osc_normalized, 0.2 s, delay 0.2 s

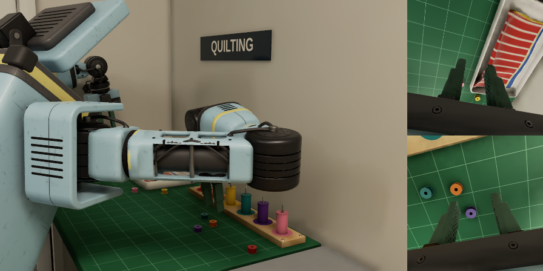R 407 -366 72, 11 -9 -99, -60 -80 0, 44. L 672 149 195, 15 -9 -99, 83 -54 17, 28. Base. Camera -528 -767 418, 90 41 -17, 42 -91 0

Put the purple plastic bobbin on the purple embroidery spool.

[-0.031, 0.061, -0.125, 0.002, 0.007, -0.001, 0.29, 0.000, 0.000, 0.000, 0.000, 0.000, 0.000, 0.50, 0.000, 0.000, 0.000]
